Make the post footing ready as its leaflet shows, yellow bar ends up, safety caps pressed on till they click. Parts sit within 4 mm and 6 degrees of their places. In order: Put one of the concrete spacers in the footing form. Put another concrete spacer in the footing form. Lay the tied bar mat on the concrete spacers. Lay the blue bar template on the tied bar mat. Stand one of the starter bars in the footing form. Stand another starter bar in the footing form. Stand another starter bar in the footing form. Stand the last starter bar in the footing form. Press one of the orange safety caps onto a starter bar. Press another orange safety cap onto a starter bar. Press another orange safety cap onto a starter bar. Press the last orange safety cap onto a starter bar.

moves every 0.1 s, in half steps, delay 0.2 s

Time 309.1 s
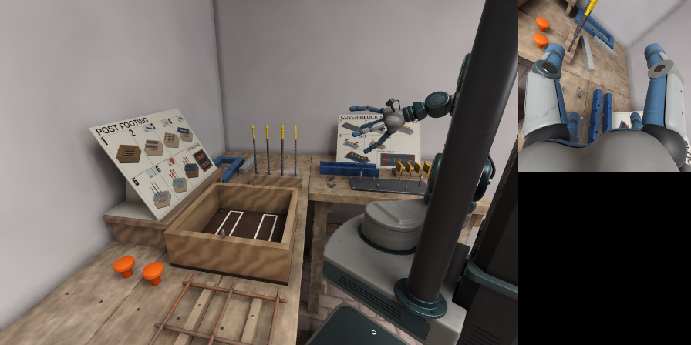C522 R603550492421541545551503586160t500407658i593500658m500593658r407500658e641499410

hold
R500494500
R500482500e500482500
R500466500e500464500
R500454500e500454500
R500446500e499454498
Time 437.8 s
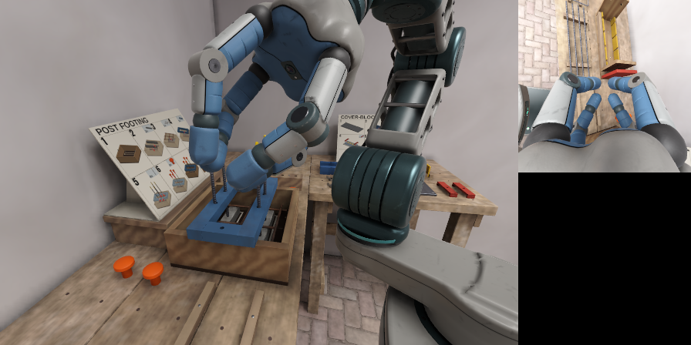C522 R496513295445571456440504580025t500478658i521500658m500522658r478500658e580492371

hold
R478508496500506500500t500497500i504500500m500503500r497500500e511476476 B500500500
R454520493500514500500t500485500i515500500m500515500r485500500e504456464
R433538502500522500500t500485500i515500500r485500500
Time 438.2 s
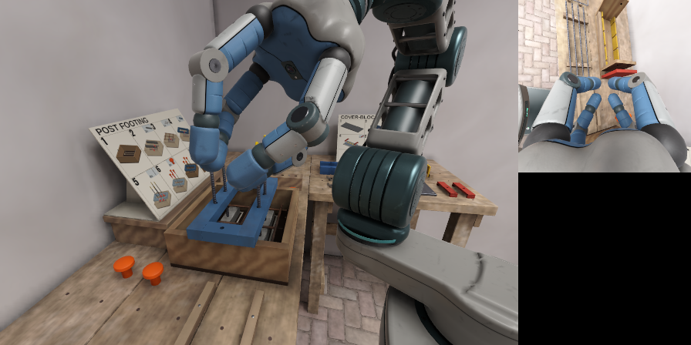C522 R493514295443571458443503582028t500476658i523500658m500524658r477500658e581490369

R420552517500528500500
R414562532500532500500
R418564539499536502500
R422566546501538502500
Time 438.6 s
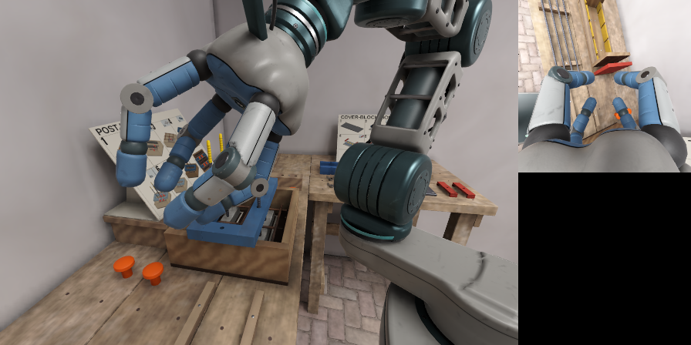C522 R479523298438571468457503590055t500463658i536500658m500537658r464500658e578483359

R426566549501538502500
R429564552502540501500
R435562554502540501500
R437562553501540502500
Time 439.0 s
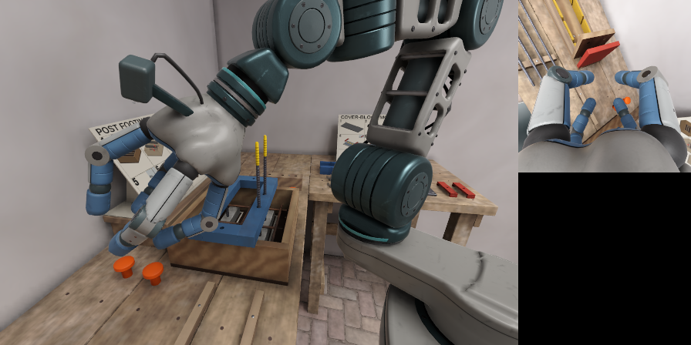C522 R461538309431571489487503599055t500463658i537500658m500537658r463500658e570477350

R439562553501540502500
R441562554502540501500e416484451
R440562556502540501500
R442562558502540501500
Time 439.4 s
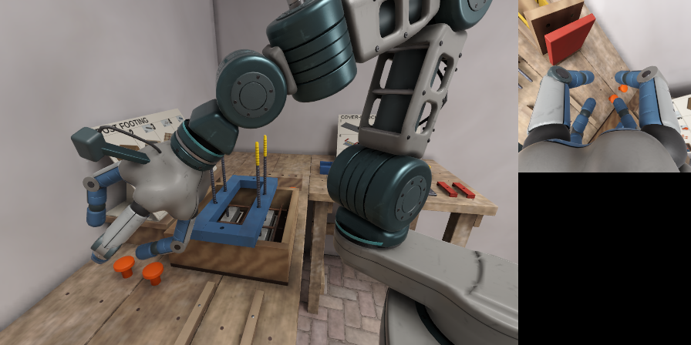C522 R450549319430571506511502599055t500463658i537500658m500537658r463500658e555473340

R442560558502540501500
R441562560502540501500
R440564564501540502500
R440568564502540501500
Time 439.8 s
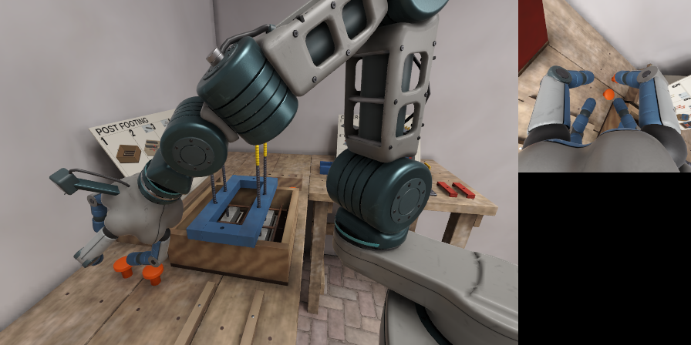C522 R436564334436571528542501591055t500463658i537500658m500537658r463500658e535474329

R442568565502538501500
R443566567502536501500
R445566568502532501500
R451560561502528501500
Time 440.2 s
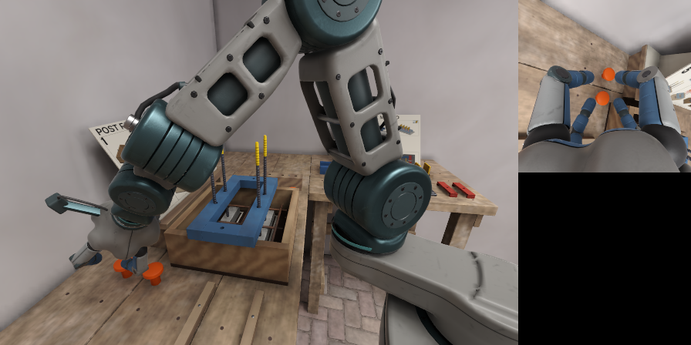C522 R424578348446571545564500577055t500463658i537500658m500537658r463500658e512482322

R458552552501522502500
R469542543501516502500
R476532533500512500500
R487518517500506500500
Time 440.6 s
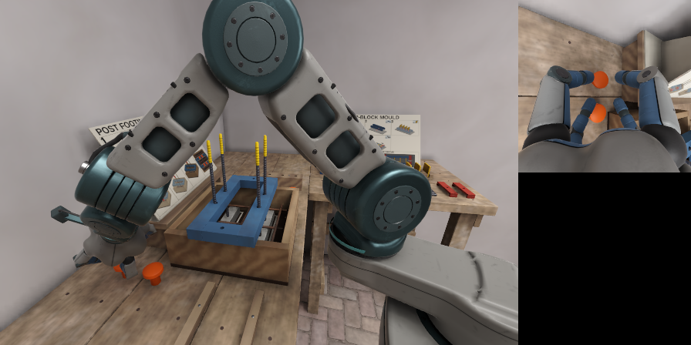C522 R417587358453571552574500567055t500463658i537500658m500537658r463500658e497492321

hold
hold
hold
hold
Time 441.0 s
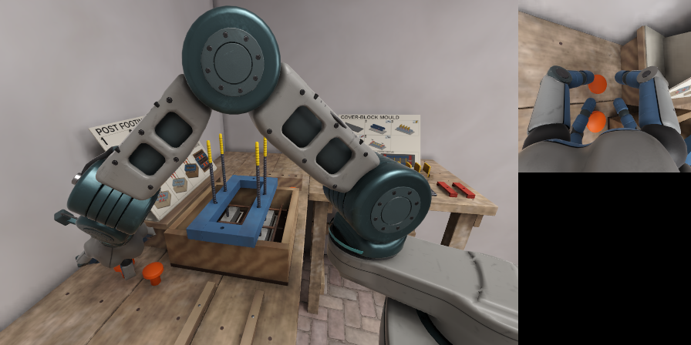C522 R416590360454571553576500565055t500463658i537500658m500537658r463500658e494495322

hold
hold
R500502500
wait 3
R497522503
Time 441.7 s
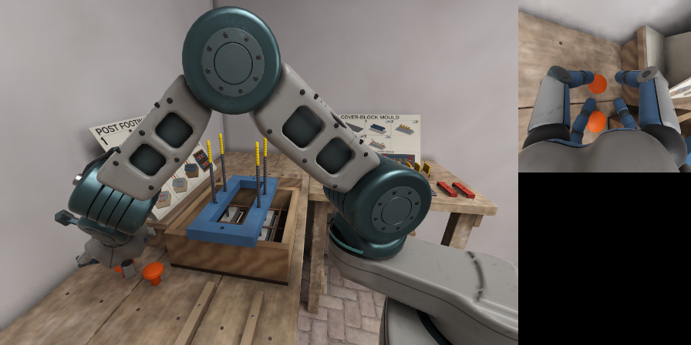C522 R415590360454571553576500565055t500463658i537500658m500537658r463500658e494495321

R494544507
R488556513
R485554516
R484544518
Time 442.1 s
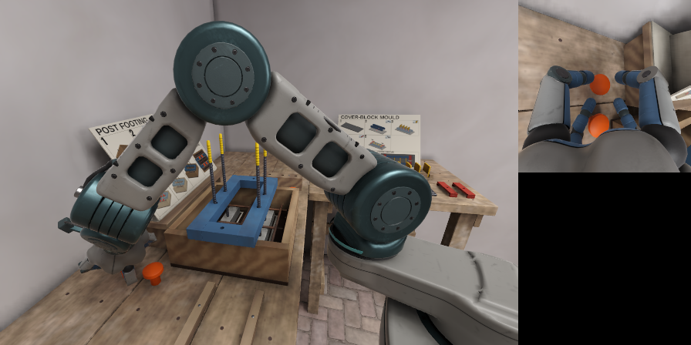C522 R414597361454571554576500565055t500463658i537500658m500537658r463500658e490500322

R487530517
R493516510
hold
hold
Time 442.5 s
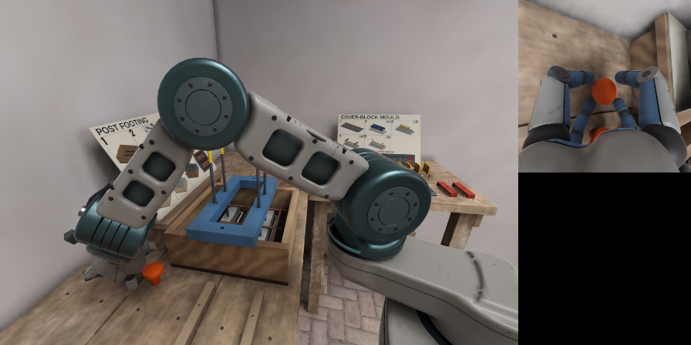C522 R411604364454571554576500565055t500463658i537500658m500537658r463500658e486505323

R500498500
hold
Rt500510500i494500500m500494500r505500500
hold
Rt500505500i494500500m500494500r505500500
Rt500501500i494500500m500499500r505500500
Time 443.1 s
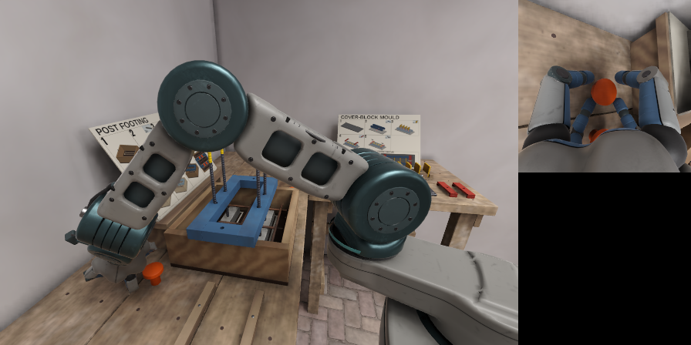C522 R411604364454571553576500565045t500470658i533500658m500534658r466500658e486505323

Rm500499499r505500500
Rt500507497i491500496m500489496r508500497
Rt500519491i474500486m500470486r525500487
Rt500528485i463500476m500457475r537500477
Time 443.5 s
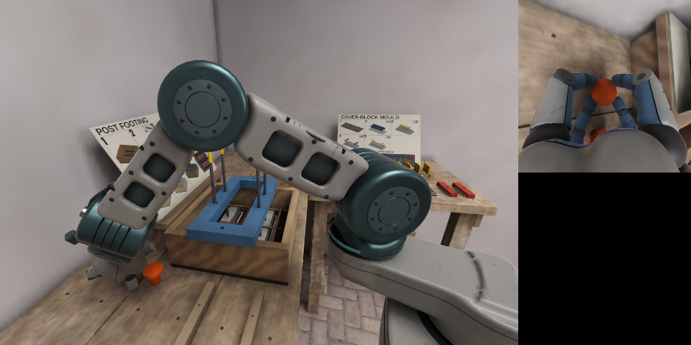C522 R411604364454571553576500565045t500470658i528500658m500533658r471500658e486505323

Ri470500481r531500481
Ri472500483r529500483
hold
hold
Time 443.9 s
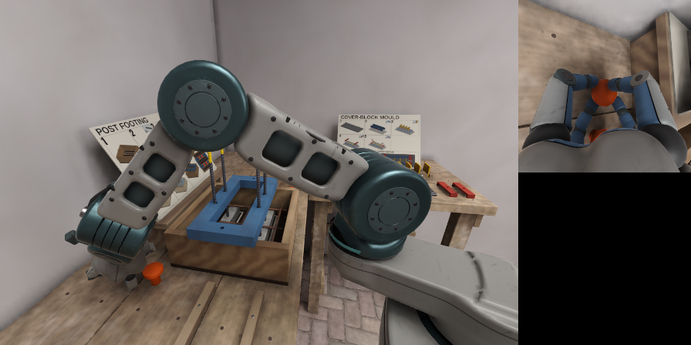C522 R411604364454571553576500565040t500472656i520500654m500531657r476500655e486505323

R500476500
R502448501
R508420500
R518406501500498500500
R525396501498496499500
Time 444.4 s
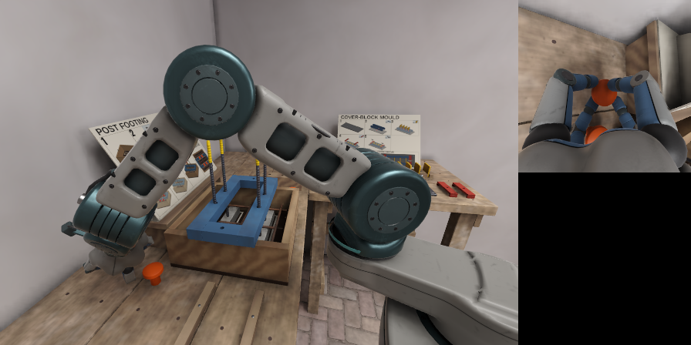C522 R412595364454571553576500565040t500472656i520500654m500531657r476500655e490499324

R532390505499496498500
R537390509499496498500e581444521
R541392510499496498500e585450524
R546396513498496499500
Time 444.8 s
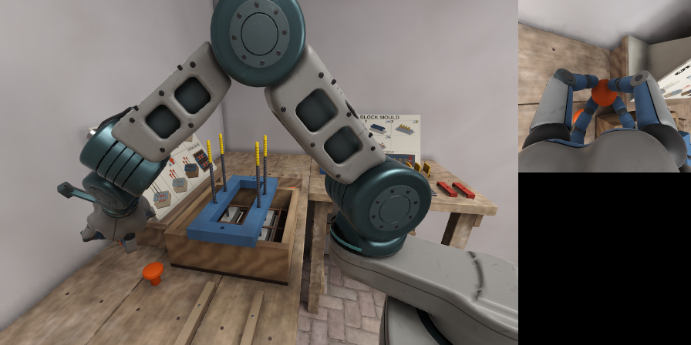C522 R419570365452572551573500568040t500472656i520500654m500531657r476500655e505485327

R551398517499496498500
R555400520499494498500
R559404525499494498500
R565408529499496498500
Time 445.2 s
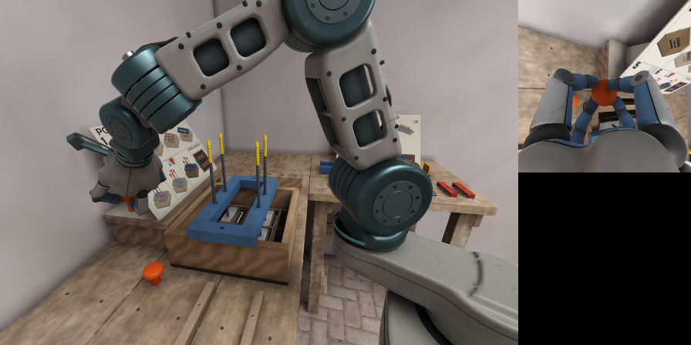C522 R429551368451572549571500570040t500472656i520500654m500531657r476500655e524477332

R570414532499496498500
R573420536499494498500
R580426542
R584436547499496498500i473501483m500458474r528501484
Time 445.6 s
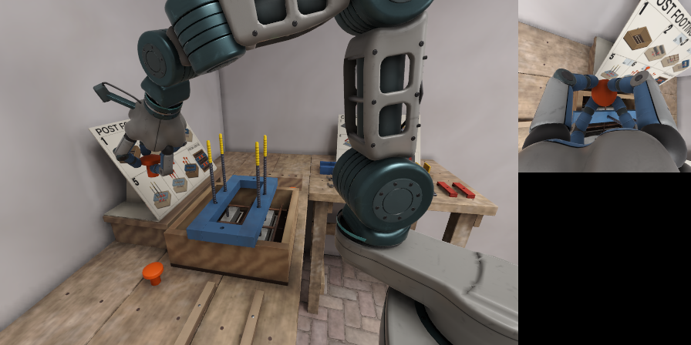C522 R443533374450573546568500573040t500472656i520500654m500531657r476500655e544473336

R588444550499494498500
R590456557
R592468558498496499500
R583484553
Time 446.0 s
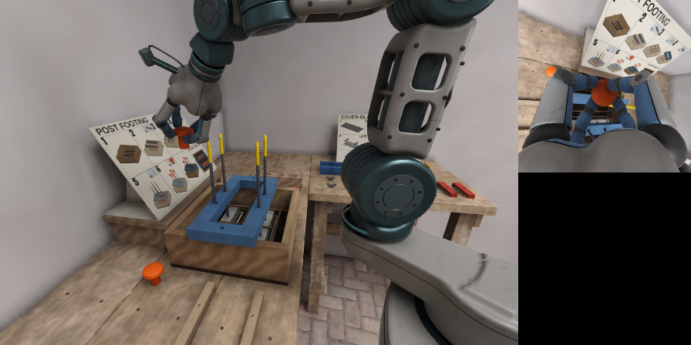C522 R461521384449574544565500576040t500472656i520500654m500531657r476500655e562473339

R574494548501498498500
R555506539501498498500e545504504
R540510528
R522508517
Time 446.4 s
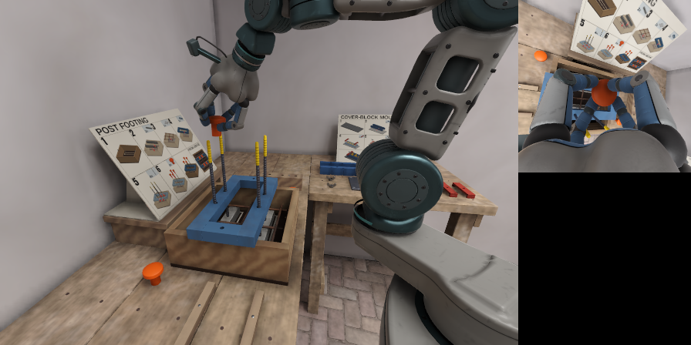C522 R476520394448574543564500577040t500472656i520500654m500531657r476500655e576475339

R507502506498500499500
hold
R500500500
Ri473501484r528501485
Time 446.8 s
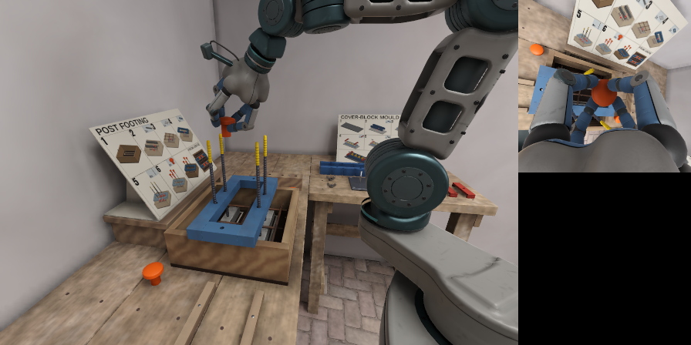C522 R479521396449575542564500577040t500472656i520500654m500531657r476500655e578475340

R488500499502500501500
R465502498i473501484m500458473r528501485
R447504497502500499500i474501484r527501485
R441506496504500499500t500525487i474501484m500458474r527501485
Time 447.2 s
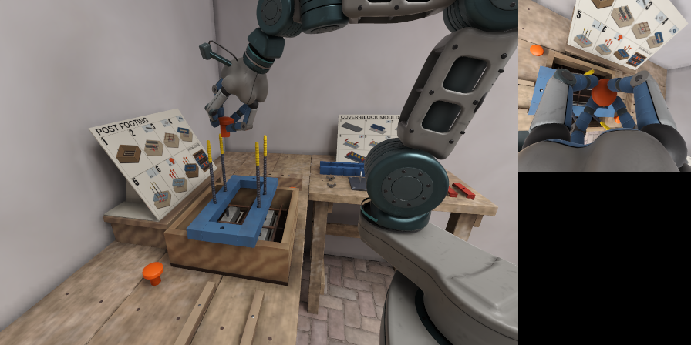C522 R475521396449575542564500577040t500472656i520500654m500531657r476500655e575475340

R453514497i474501484m500459474r527501485
R476526497i474501484r526501485
R494526500i474501484r526501485
R500514500i475501484r526501485
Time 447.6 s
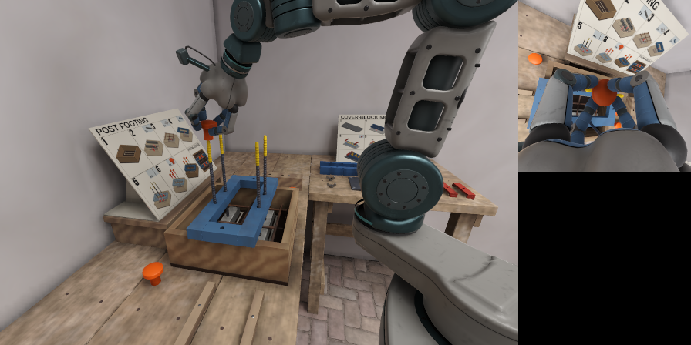C522 R467525396449574544564498577040t500472656i520500654m500531657r476500655e566473341

Ri474501485r526501486
Ri474501485r526501486
Ri474501485m499458474r526502486
R500502500i474501485r526502486
R502510501i475502485m499459474r526502486
R502518501i475502485r526502486
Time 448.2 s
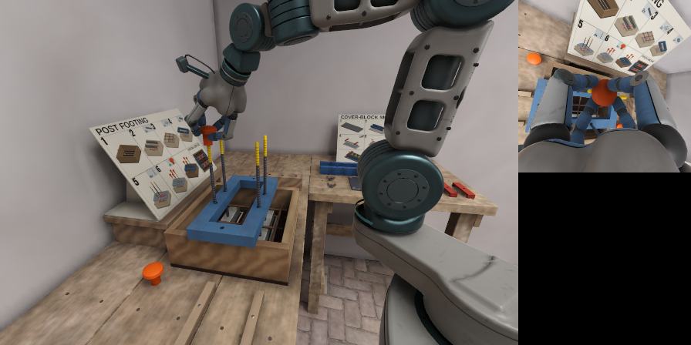C522 R467526396449574544564498577040t500472656i520500654m500531657r476500655e566473341

R502522501i475502485r526502486
R502522501i475502485r526502486
R502520501i475502485r526502486
R502520499i475502485r526502486
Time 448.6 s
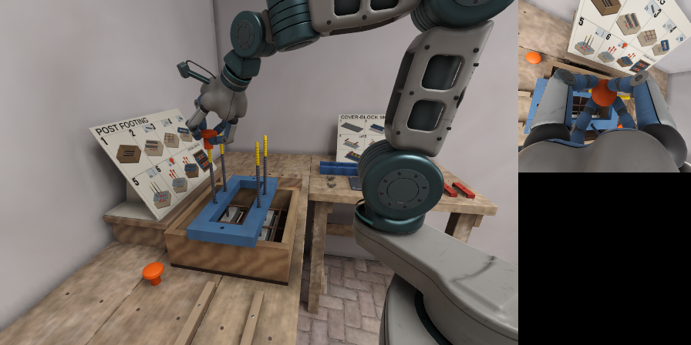C522 R467530396449574544564498577040t500472656i520500654m500531657r476500655e566473342

R502526499i474502484r525502486
R500528500i474502484r525502486
Ri471500481m500460477r530500481
R499528502
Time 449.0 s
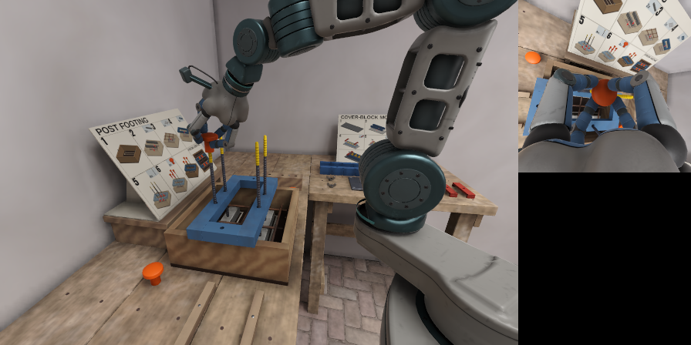C522 R467531395447573544564499577040t500472656i521500654m500531657r477500655e567473341

Rt500526487i470500481m500459476r531500481
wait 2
R497512503t500514494i484500491m500477490r517500491
R497502503t500500499i500500499m500501500r500500499
R497500503t500498500i502500500m500502500r498500500
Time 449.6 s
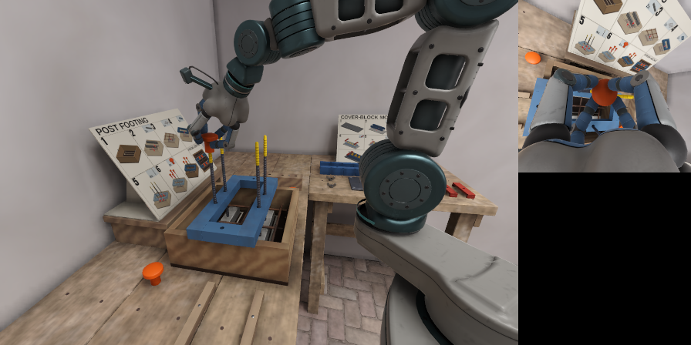C522 R468531395448573544564499577040t500472656i521500654m500531657r477500655e567473341

R499500502t500496500i504500500m500504500r496500500
Rt500490500i514500501m500509499r488500501
Rt500488500i518500502m500510499r484500502
Rt500492501i514500502m500505500r488500502
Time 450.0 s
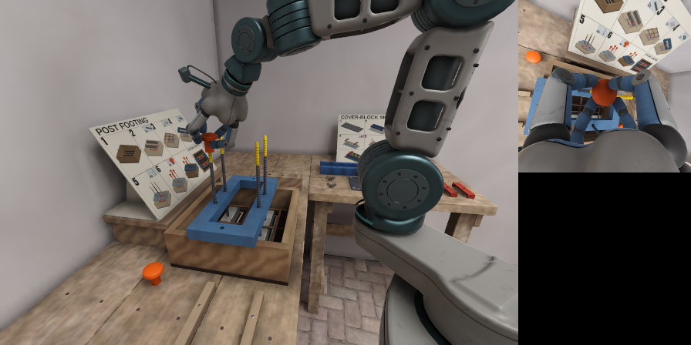C522 R467531396449574544564498577050t500467656i526500655m500536658r471500655e566473341

Rt500497501i507500502
Ri503500501r498500501
Rm500499500
hold
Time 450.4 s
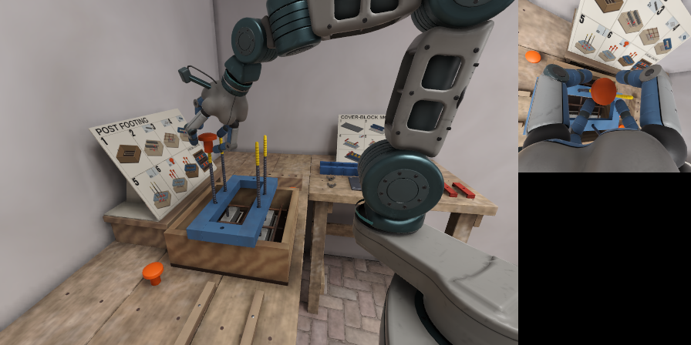C522 R467531396449574544564498577064t500459657i540500657m500542657r460500657e567473341

R505490495t500503499i496500499m500495499r504500499
R516476486t500514496i479500493m500478493r521500493
R526460474t500505499i493500498m500492498r507500498
R530454467t500515495i478500492m500477491r522500492
R520458452t500495503i509500504m500509504r491500504
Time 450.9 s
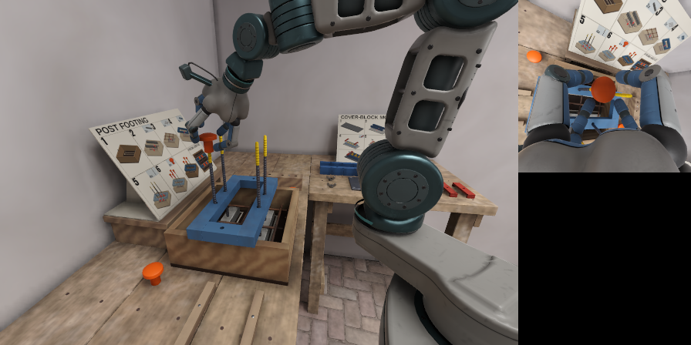C522 R470527394449574544564498577044t500467655i530500654m500530655r470500654e571474340

R500470427m500511504e506510502
R478490408501502498500e479506507
R459514403500504500500t500496501
R449536410502506501500
